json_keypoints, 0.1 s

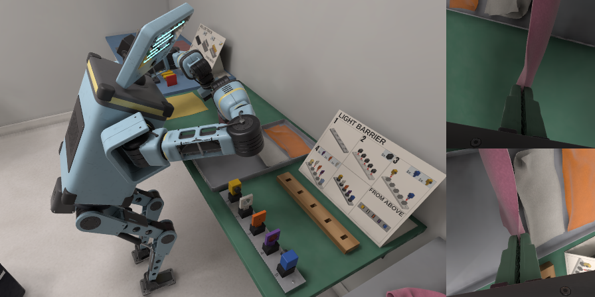R 496 -139 171, 38 -2 -92, 92 0 38, 2. L 495 69 168, 38 1 -92, -92 -1 -38, 2. Base. Camera -5 -992 830, 35 70 -62, 90 -45 0
{"right": {"points": [450.3, -136.4, 281.6, 486.1, -138.8, 166.5, 506.7, -138.9, 175.1]}, "left": {"points": [448.7, 67.5, 279.3, 484.5, 68.6, 164.2, 505.1, 68.8, 172.8]}, "base": [0.0, 0.0, 0.000]}

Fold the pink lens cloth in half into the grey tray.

{"right": {"points": [457.4, -165.7, 276.5, 500.7, -167.5, 164.2, 518.7, -167.5, 172.9]}, "left": {"points": [453.6, 38.5, 273.8, 497.5, 39.8, 161.7, 515.7, 40.0, 170.7]}, "base": [0.3, 0.0, 0.000]}
